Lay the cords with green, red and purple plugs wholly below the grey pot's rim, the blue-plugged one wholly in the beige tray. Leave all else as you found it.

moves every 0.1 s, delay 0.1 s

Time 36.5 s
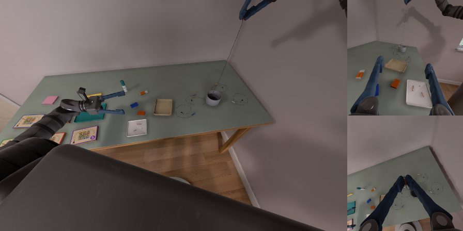C554 R569537403489574567599512503004e608531295 L431618358597507522522502402124e363594263

hold
hold
hold
hold
hold
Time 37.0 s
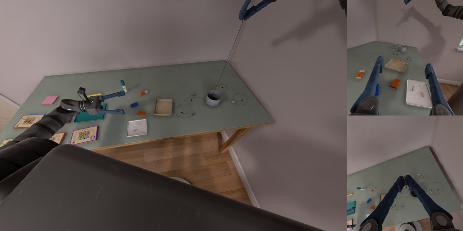C554 R569537403489574567599512503004e608531295 L431618358597507522522502402124e363595263

hold
hold
hold
hold
hold
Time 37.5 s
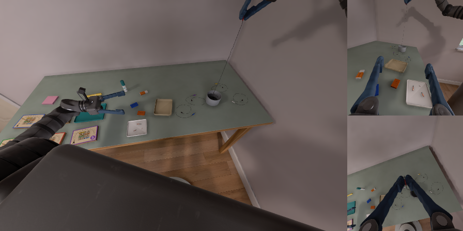C554 R569537403489574567599512503004e608531295 L431618358597507522522502402124e363595263

hold
R493514503
R487528505499500501500
R480544496
R482549483498500501500e514535496
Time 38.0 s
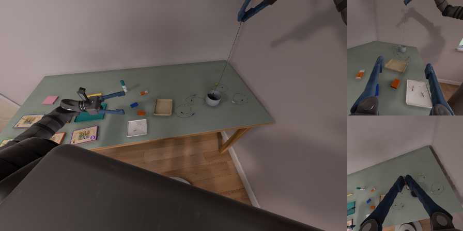C554 R568540404489574566599512503004e608533296 L431618358597507522522502402124e363595263

R501546470498499501500
R524540468
R544534484498499501500
R550531505
R537529531498500501500
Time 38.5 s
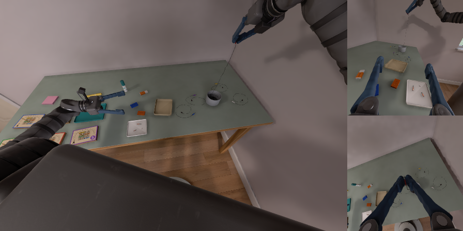C554 R572559396488575565599513504004e619548289 L431618358597507522522502402124e363595263

R518528548
R490527550499500500500
R467526543
R451526520500500500500
R445526497
